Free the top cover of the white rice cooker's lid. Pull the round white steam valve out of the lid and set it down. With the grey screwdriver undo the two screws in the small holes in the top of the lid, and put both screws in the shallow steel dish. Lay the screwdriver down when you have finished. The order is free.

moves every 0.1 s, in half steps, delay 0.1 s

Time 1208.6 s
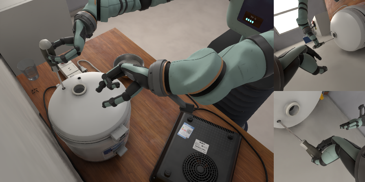C553 R444596352413508451549502413023t512520604i520556606m505556605e504612453 L483588312419547464541500409015t513480604i513441605m505463562e595554328

R497500505502462501500
R498502504502460501500
R498502504500462500500
R500500504500464500500
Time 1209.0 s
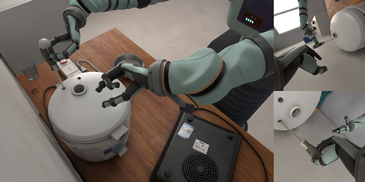C553 R443596352429509430571502429023t513520604i520556606m505556605e504611450 L483588312419547464541500409015t513480604i513441605m505463562e595554328

R501500503500478500500
hold
hold
hold
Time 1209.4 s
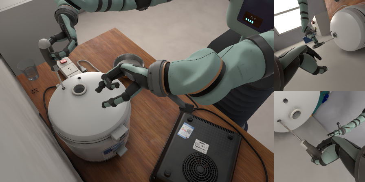C553 R443596353442508419581502442023t513520604i520556606m505556605e504608444 L483588312419547464541500409015t513480604i513441605m505463562e595554328

R504492500
R503488499502502501500
R503488495503522499500
R504492491506544496500
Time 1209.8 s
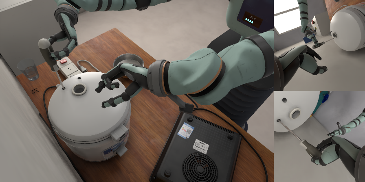C553 R442595352441509419581502441023t514520605i520556606m505555605e504608444 L483588312419547464541500409015t513480604i513441605m505463562e595554328

R506492492505552498500
R507494490504552500500
R508496488503548499500
R508496484504550500500
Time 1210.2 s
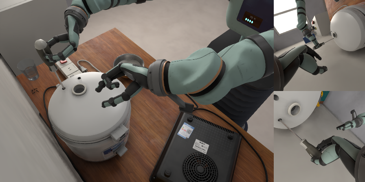C553 R441595351417513446555504416023t514520605i520556606m505555605e503605453 L483588312419547464541500409015t513480604i513441605m505463562e596554328

R502496481506562501500
R496494480504578502500
R492494480504590502500
R493496479505594503500
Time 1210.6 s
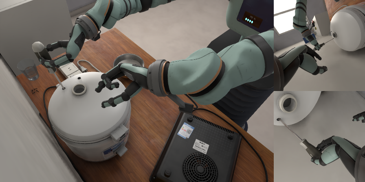C553 R440595349402515490512508401023t514520605i520556606m505555605e506611439 L483588312419547464541500409015t513480604i513441605m505463562e595554328

R499496479507584503500
R502496481509568504500
R504494491507542503500
R507494499504518502500
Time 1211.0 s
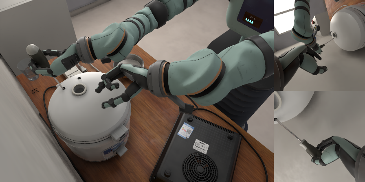C553 R438596346414512549452513413023t513520605i520555605m506556605e518603408 L483588312419547464541500409015t513480604i513441605m505463562e595554328

R505500504500504500500
R503506504
R503504504
hold
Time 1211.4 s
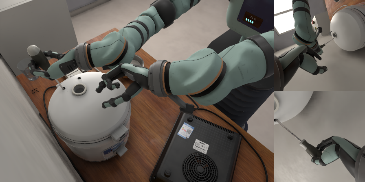C553 R438596346417511555446514417023t513520605i520555605m506556605e521599404 L483588312419547464541500409015t513480604i513441605m505463562e596554328

R504498502
hold
hold
hold
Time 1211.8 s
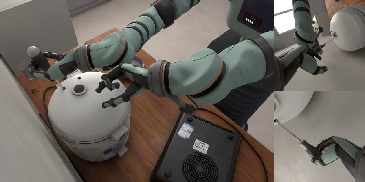C553 R438596346417511555446514417023t513520604i520555605m506556605e521599404 L483588312419547464541500409015t513480604i513441605m505463562e595554328

hold
Re513506486
Re520512481
Re520510481
Re519506483
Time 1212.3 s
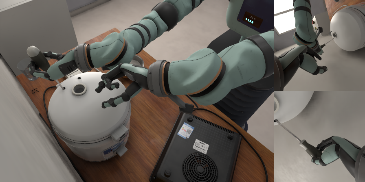C553 R438596346417511555446514417023t513520604i520555605m506556605e523601402 L483588312419547464541500409015t513480604i513441605m505463562e595554328

hold
hold
hold
R506498505
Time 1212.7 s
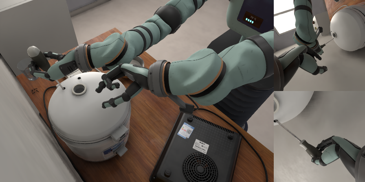C553 R438596346417511555446514417023t513520604i520555605m506556605e526603400 L483588312419547464541500409015t513480604i513441605m505463562e595554328

R507498508496500503500
R510500511495490502500
R511500514495476502500
R510500516495468502500
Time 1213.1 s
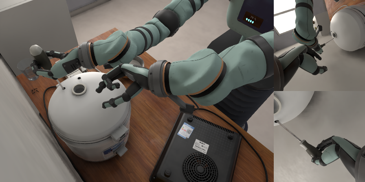C553 R440596347414511550451511414023t512520604i520556606m505556605e525608402 L483588312419547464541500409015t513480604i513441605m505463562e595554328

R510500516495464502500t505517495
R508502515495464502500
R508502515495464502500
R508502515496464503500
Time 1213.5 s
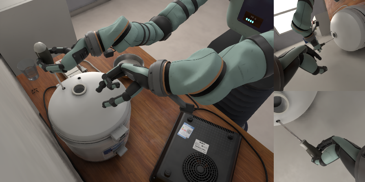C553 R441596349404512525475507403023t513520604i520556606m505556605e522621413 L483588312419547464541500409015t513480604i513441605m505463562e595554328

R508502515496464503500
R506502514496462503500
R506502514496462503500
R506502512496462503500
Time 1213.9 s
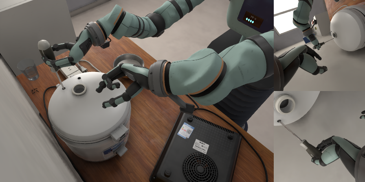C553 R443596351400509498503503400023t513520604i520556606m505556605e517627426 L483588312419547464541500409015t513480604i513441605m505463562e595554328

R503502508499462502500
R501502507501462498500
R499502506501462498500
R498502508501462498500
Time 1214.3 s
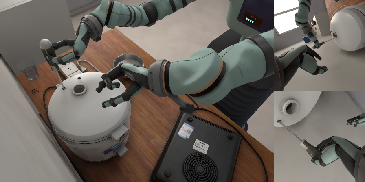C553 R444596351405508470530502405023t513520604i520556606m505556605e511624440 L483588312419547464541500409015t513480604i513441605m505463562e595554328

R498502508501462498500
R497502507501462498500
R497502507501462498500
R499500506500460500500
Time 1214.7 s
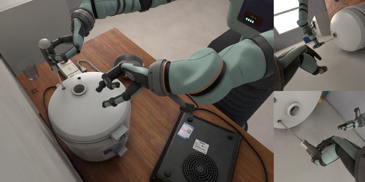C553 R443596352416509446554502416023t513520604i520556606m505556605e505615451 L483588312419547464541500409015t513480604i513441605m505463562e595554328

R498500504500460500500
R499500502502462501500
R501500503502462501500
R501500503500472500500
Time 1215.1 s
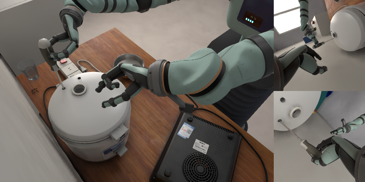C553 R443596353435509424576503435023t513520604i520556606m505556605e505612446 L483588312419547464541500409015t513480604i513441605m505463562e595554328

hold
R504500500500496500500
hold
hold
